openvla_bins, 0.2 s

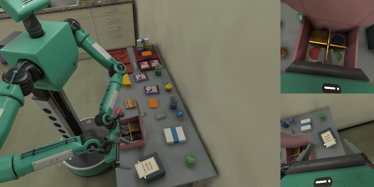R -57 284 810, 68 46 57, 9 72 -69, 110. L -93 246 1128, 57 47 68, 20 72 -67, 17. Base. Camera 1045, -5 -68 -73

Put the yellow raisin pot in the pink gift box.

128 128 128 128 128 128 255 128 101 120 127 132 130 39 128 128 128
